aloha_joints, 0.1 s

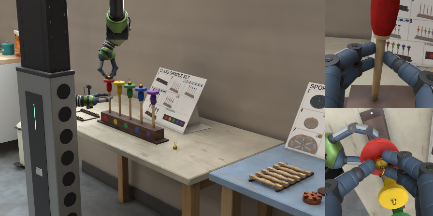R joints -48 36 53 35 -104 69, 416 240 262, 4 -1 -100, 96 -28 4, 8, tips 0 -13 144, 12 13 146, -12 12 145. L joints 46 -6 44 86 -93 -53, 413 241 145, 99 -16 0, -16 -99 0, 7, tips 0 13 145, 12 -11 145, -12 -11 146. Torso joints 837. Base. Camera -1139 -1610 740, 70 66 -26, 68 -73 0
[0.794, -0.109, 0.759, 1.504, -1.620, -0.921, 0.05, 0.000, 0.013, 0.145, 0.012, -0.011, 0.145, -0.012, -0.011, 0.146, -0.844, 0.624, 0.919, 0.605, -1.810, 1.197, 0.07, 0.000, -0.013, 0.144, 0.012, 0.013, 0.146, -0.012, 0.012, 0.145, 0.837, 0.000, 0.000, 0.000]

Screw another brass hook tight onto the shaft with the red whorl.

[0.699, -0.185, 0.822, 1.700, -1.475, -0.945, 0.00, 0.000, 0.002, 0.140, 0.012, -0.001, 0.141, -0.012, -0.001, 0.142, -0.838, 0.498, 1.129, 0.648, -1.511, 1.743, 0.00, 0.000, -0.008, 0.142, 0.012, 0.007, 0.144, -0.012, 0.006, 0.143, 0.837, 0.000, 0.000, 0.000]
